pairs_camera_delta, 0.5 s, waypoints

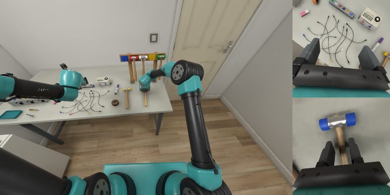R -15 -73 947, -2 29 96, 100 -5 4, 35. L -458 -91 653, -45 0 89, 83 -36 42, 94. Camera 680, 0 -67 -74

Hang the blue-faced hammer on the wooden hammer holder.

R: position x=+0 y=+7 z=+7 rotation rx=-0.4 ry=+0.0 rz=+0.0 grip=-35 | L: position x=+0 y=+0 z=+0
